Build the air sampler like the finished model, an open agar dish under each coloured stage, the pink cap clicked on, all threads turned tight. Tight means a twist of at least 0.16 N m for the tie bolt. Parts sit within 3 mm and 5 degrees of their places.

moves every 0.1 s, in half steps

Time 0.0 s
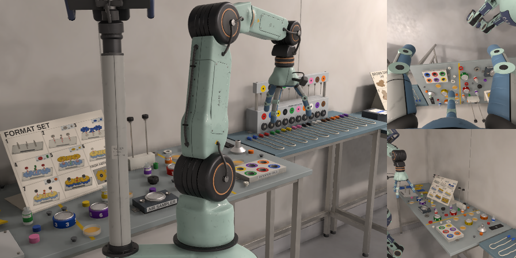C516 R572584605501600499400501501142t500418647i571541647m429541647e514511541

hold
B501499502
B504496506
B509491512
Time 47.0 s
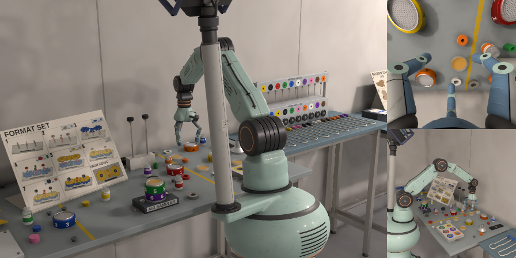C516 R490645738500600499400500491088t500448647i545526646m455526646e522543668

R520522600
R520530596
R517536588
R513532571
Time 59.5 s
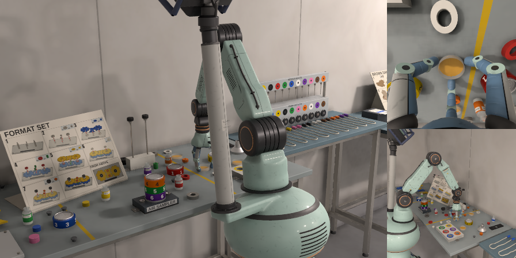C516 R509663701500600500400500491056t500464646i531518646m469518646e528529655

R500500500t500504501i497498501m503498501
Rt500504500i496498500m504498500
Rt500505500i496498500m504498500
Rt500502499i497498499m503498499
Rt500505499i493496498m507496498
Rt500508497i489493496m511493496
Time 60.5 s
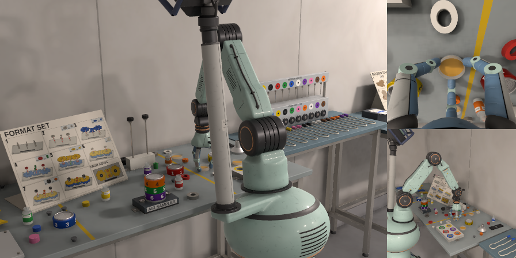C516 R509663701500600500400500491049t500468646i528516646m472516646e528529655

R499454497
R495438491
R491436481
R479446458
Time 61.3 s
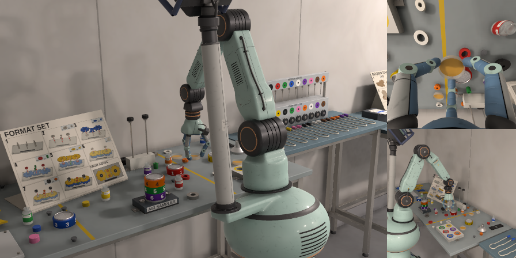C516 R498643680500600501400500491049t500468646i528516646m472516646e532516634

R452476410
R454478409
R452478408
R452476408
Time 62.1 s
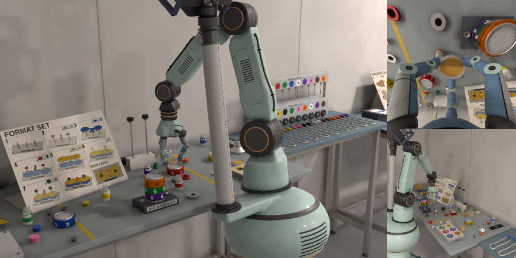C516 R477633640500600502400500491049t500468646i528516646m472516646e536511618

R452484410496498500500i489495497
R453488412
R458492421
R469494441
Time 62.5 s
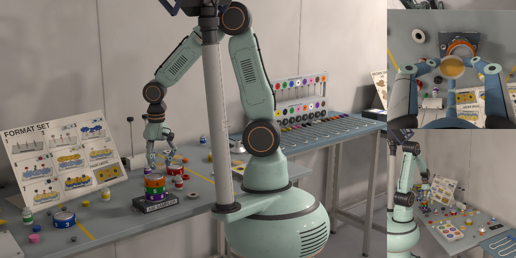C516 R468631622500600501400500490049t500468646i528517646m472516646e534511616

R480496461
R489498480
R495500491
hold
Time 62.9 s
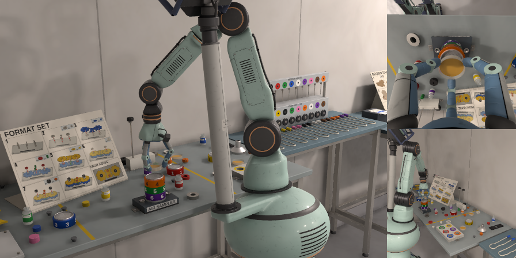C516 R466630618500600500400500490049t500468646i528517646m472516646e532511615

hold
hold
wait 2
R499512502
R499524502
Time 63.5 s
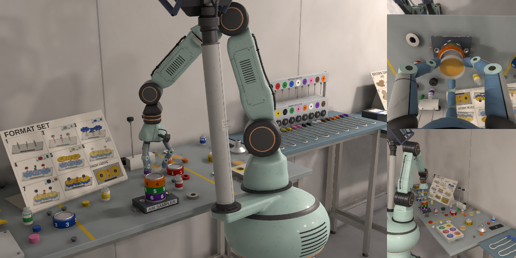C516 R466631618500600500400500490049t500468646i528517646m472516646e531511615

R499528502
R500524500
R500518500
R500512500
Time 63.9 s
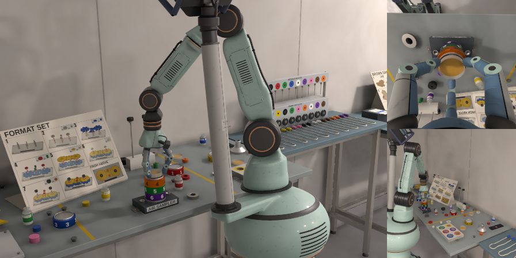C516 R466636619500600500400500490049t500468646i528517646m472516646e527513616

R500510500
R500508500
hold
hold
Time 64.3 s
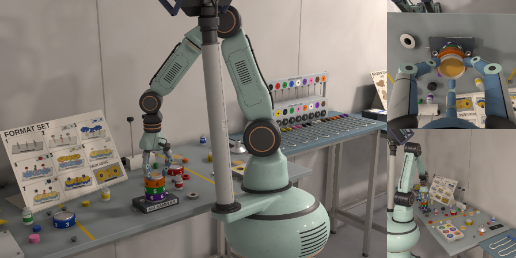C516 R466638619500600500400500490049t500468646i528517646m472516646e526513616

hold
Rt500504499i495497498m505497498
Rt500499500i499500500m501500500
Rt500498500i502501500m498501500
Rt500497500i503502500m497501500
Rm498501500
hold
Rt500499500i501500500m499501500
Rt500499500
Rt500499500
Rm499500500
hold
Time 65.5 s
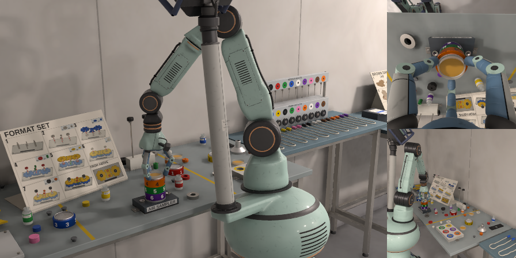C516 R466638619500600500400500490058t500463646i532518646m468519646e526513616

R493492497t500487500i511506500m489506500
R482476492t500485500i513508500m487508500
R462468482
R443472471
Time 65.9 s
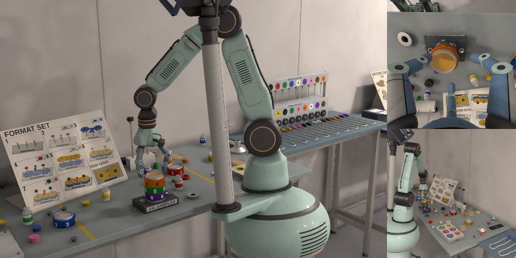C516 R460633616500600500400500490085t500449646i543525646m456525646e526513615

R425482466
R414496461m499500500
R409510459
R410522457
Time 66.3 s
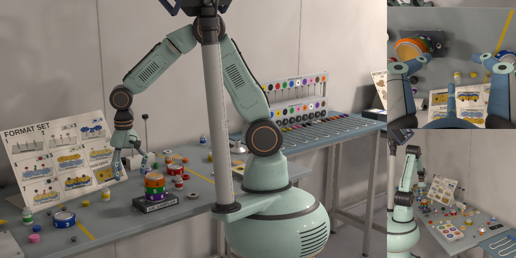C516 R441633607500600500400500490087t500449646i545526646m455526646e513518613

R412532458
R414538461
R414540461
R414542461
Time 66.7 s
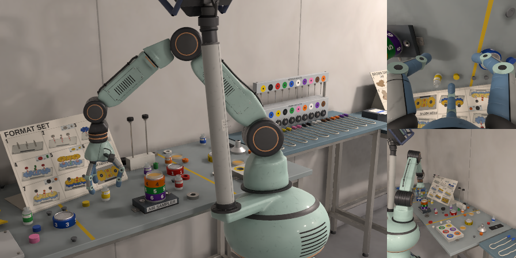C516 R422641599501600500400501490087t500449646i545526646m455526646e495529608

R414542461
R416542462
R418542463
R424540465
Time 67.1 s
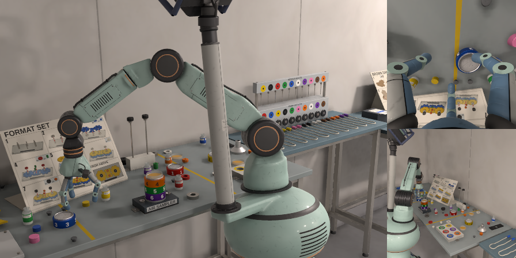C516 R404650590501600500400501490087t500449646i545526646m455526646e480544603

R438534473
R460524483
R476514490
R489506495
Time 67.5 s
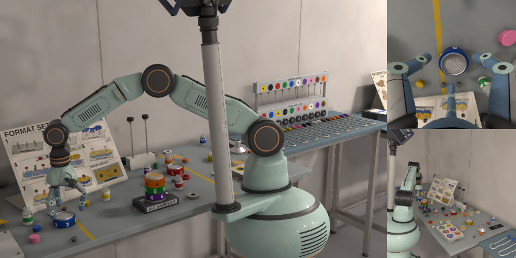C516 R395655587500600500400500490087t500449646i545526646m455526646e473555599

R496504498500502500500
R498502499
hold
hold
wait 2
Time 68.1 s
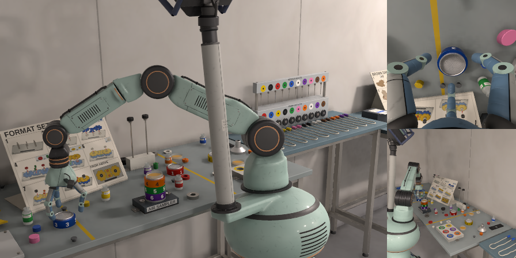C516 R395655586500600500400500491087t500449646i545526646m455526646e473556599

R497516501
R495534502500498500500t500506500i495497500m505497500
R495538502t500512500i490494500m511494500
R497530501t500512500i490494500
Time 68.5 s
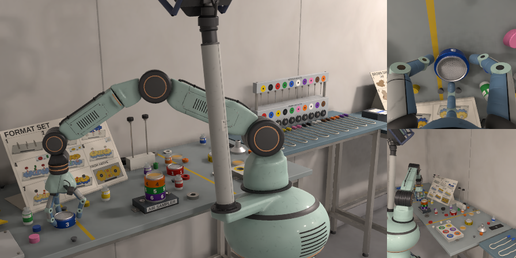C516 R394661587500600500400500490072t500457646i538523646m462522646e471559599

R500518500t500502500i498498500m502499500
Rt500505499i492495499m507496499
Rt500511497i484491496m515491496
Rt500515496i480489494m520489494
R500500500t500514497
Ri482490495
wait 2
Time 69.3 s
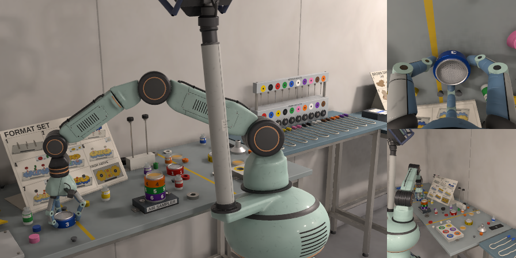C516 R394663587500600500400500490066t500460646i536520646m464520646e470560599

R500478500
R502454501
R509438504
R520434509
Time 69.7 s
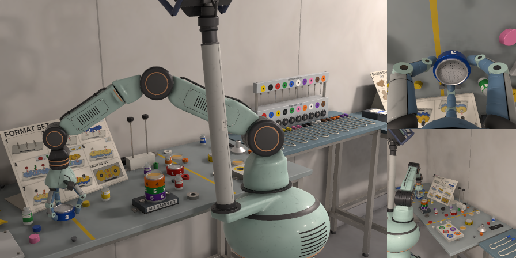C516 R395655587500600500400500490066t500460646i536520646m464520646e473555599

R540440517
R562454529
R578462536
R586466539
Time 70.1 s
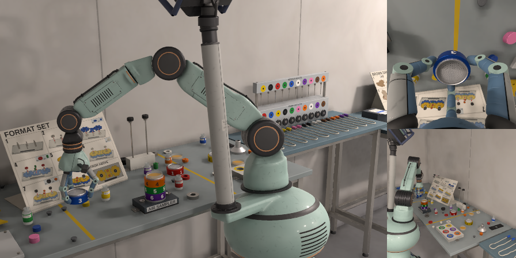C516 R407644592500600500400500490066t500460646i536520646m464520646e483540604

R589466540
R587468540
R587468542
R587468542
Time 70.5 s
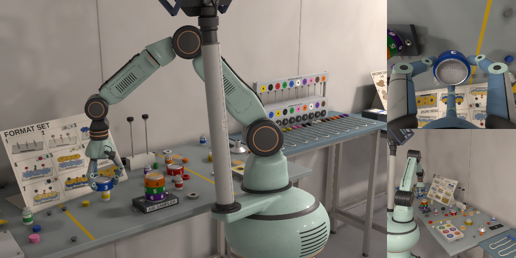C516 R427637601499600500400499490066t500460646i536520646m464520646e499526609

R587468540
R587470540
R590474543
R588480542
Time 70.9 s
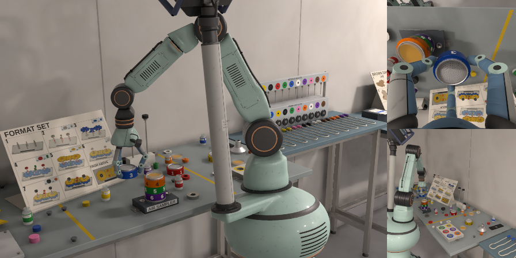C516 R447631610499600500400499490066t500460646i536520646m464520646e517516613

R586488539
R578492536
R556496526
R534498517
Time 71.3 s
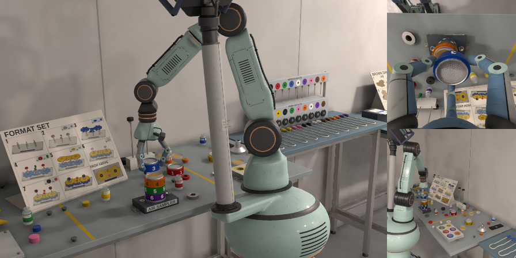C516 R463629618499600500400499490066t500460646i536520646m464520646e531512615

R518498510
R508498506
hold
hold
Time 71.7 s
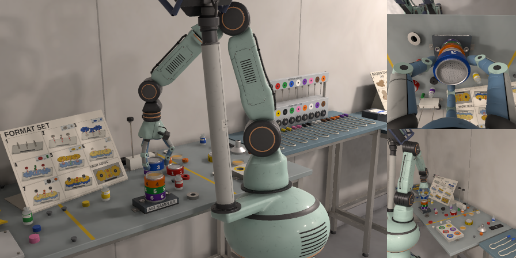C516 R466629619500600500400500490066t500460646i536520646m464520646e533511615

hold
hold
hold
R501514498
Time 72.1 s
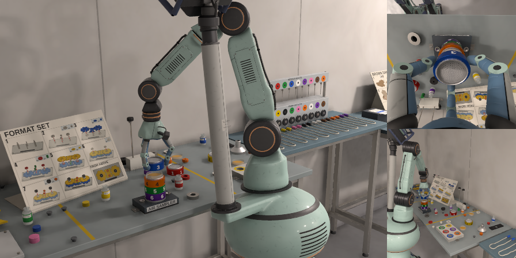C516 R466629619500600500400500490066t500460646i536520646m464520646e533511615

R502526496
R501530498
R500526500
R502522501
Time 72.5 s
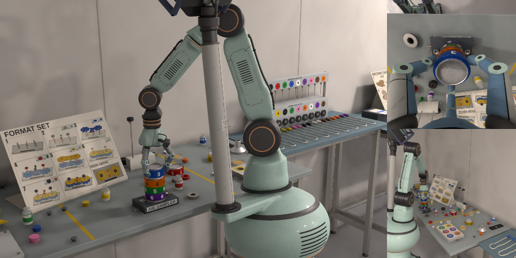C516 R466635619500600500400500490066t500460646i536520646m464520646e529512615

R502516501
R500512500m519491495
R498510499
hold
